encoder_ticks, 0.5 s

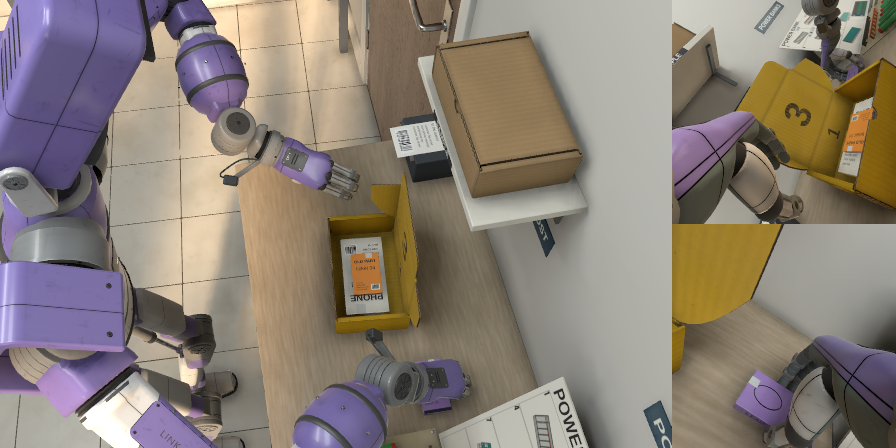R joints 66 50 -78 90 34 -45 58, 538 -230 15, 2 5 -100, 100 1 2, 46, tips 15 12 124, 21 73 125, 4 73 125, -12 72 122. L joints 88 64 -111 135 -15 -51 66, 427 132 144, 57 6 -82, -62 69 -38, 42, tips 15 -18 124, 21 -75 125, 4 -75 125, -13 -76 122. Torso joints 510. Base. Camera 323 -522 1214, 7 47 -88, 98 -18 -2
2800,2619,1166,3072,2440,1535,2712,46,15,12,124,21,73,125,4,73,125,-12,72,122,3044,2772,784,3586,1881,1470,2794,42,15,-18,124,21,-75,125,4,-75,125,-13,-76,122,510,0,0,2048

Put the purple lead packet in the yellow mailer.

2842,2687,1182,3223,2467,1434,2740,30,15,25,123,21,66,124,4,70,125,-12,71,122,3028,2793,765,3578,1759,1508,2736,42,15,-18,124,21,-75,125,4,-75,126,-13,-76,122,511,0,0,2048
